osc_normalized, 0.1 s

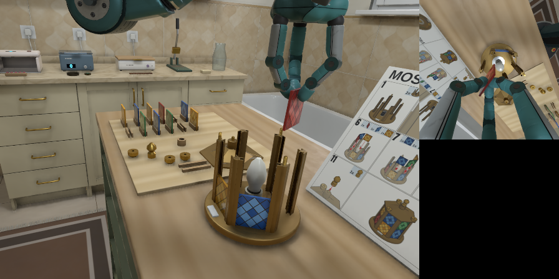R 375 -448 240, 0 -5 -100, -11 99 -5, 1, tips 0 -12 153, 6 4 151, -6 4 151. Base. Camera -6 -637 324, 68 63 -39, 70 -71 7

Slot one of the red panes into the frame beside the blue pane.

[-0.017, -0.025, -0.060, -0.005, -0.004, -0.020, 1.00, 0.000, 0.000, 0.000, 0.000, 0.000, 0.000, 0.000, 0.000, 0.000, 0.000, 0.000, 0.000]
